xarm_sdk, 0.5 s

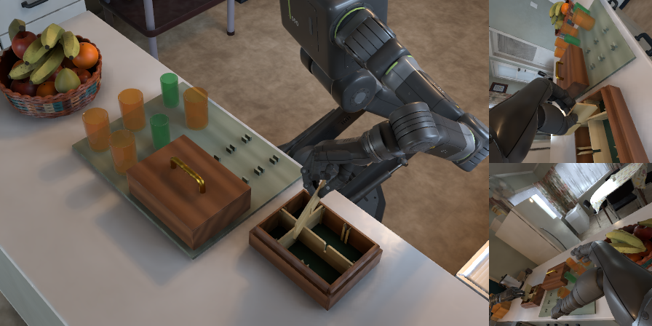R 454 -131 302, -14 97 -19, 99 14 -2, 96, tips 15 -12 123, 21 106 124, 4 106 125, -13 107 122, -28 104 102. L 384 540 129, 43 15 -89, -54 83 -12, 0, tips 14 -40 123, 23 -53 125, 6 -54 125, -10 -43 56, -22 -42 51. Base. Camera 868 1167 1039, -31 -60 -73, -90 44 2
right.set_servo_cartesian([454.3, -131.3, 302.2, -174.8, -78.8, 92.8])
right.set_gripper_position(850)
right.move_thumb(14.9, -12.0, 123.1)
right.move_index(21.1, 105.6, 124.2)
right.move_middle(3.9, 106.3, 125.3)
right.move_ring(-12.6, 106.7, 121.6)
right.move_little(-28.1, 104.4, 102.2)
left.set_servo_cartesian([384.4, 539.8, 128.6, -172.3, 25.7, -143.5])
left.set_gripper_position(0)
left.move_thumb(14.4, -40.1, 123.3)
left.move_index(23.0, -53.4, 124.9)
left.move_middle(5.8, -54.2, 124.7)
left.move_ring(-10.3, -43.0, 56.1)
left.move_little(-22.0, -41.6, 50.8)
base.move(0.0, 0.0, 0.0)

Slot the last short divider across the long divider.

right.set_servo_cartesian([454.8, -131.0, 302.0, -174.5, -78.9, 92.5])
left.set_servo_cartesian([371.9, 605.4, 116.3, -173.0, 25.9, -159.0])
left.move_thumb(16.5, -58.1, 115.5)
left.move_index(21.0, -43.5, 120.9)
left.move_middle(5.3, -45.2, 120.2)
left.move_ring(-10.6, -42.5, 55.9)
left.move_little(-21.7, -41.6, 50.7)
